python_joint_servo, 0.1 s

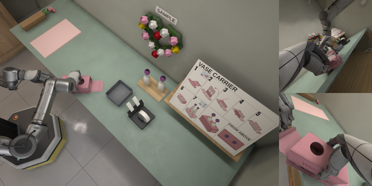R joints 52 31 -62 92 64 -50 -6, 649 14 845, 2 5 -100, 35 94 6, 89, tips 10 -2 134, 26 103 136, 8 102 135, -11 46 60. L joints -14 16 -39 116 -46 -22 51, 487 65 858, 65 -24 -72, -68 25 -69, 7, tips 17 -39 134, 25 -62 135, 6 -62 136, -12 -63 131. Torso joints 760. Base. Camera 858 -641 1930, 13 38 -91, 95 -32 0
right.servo_j([0.915, 0.541, -1.085, 1.605, 1.121, -0.865, -0.109])
right.gripper.move(0.089)
right.move_thumb(0.010, -0.002, 0.134)
right.move_index(0.026, 0.103, 0.136)
right.move_middle(0.008, 0.102, 0.135)
right.move_ring(-0.011, 0.046, 0.060)
left.servo_j([-0.239, 0.273, -0.676, 2.021, -0.802, -0.391, 0.884])
left.gripper.move(0.007)
left.move_thumb(0.017, -0.039, 0.134)
left.move_index(0.025, -0.062, 0.135)
left.move_middle(0.006, -0.062, 0.136)
left.move_ring(-0.012, -0.063, 0.131)
torso.move(0.760)
base.move(0.000, 0.000, 0.000)

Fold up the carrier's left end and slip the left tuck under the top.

right.servo_j([0.915, 0.540, -1.086, 1.602, 1.122, -0.864, -0.112])
right.gripper.move(0.074)
right.move_thumb(0.006, 0.017, 0.135)
right.move_index(0.025, 0.095, 0.137)
right.move_middle(0.007, 0.094, 0.135)
left.servo_j([-0.224, 0.264, -0.671, 2.001, -0.798, -0.387, 0.884])
left.gripper.move(0.008)
left.move_thumb(0.017, -0.038, 0.134)
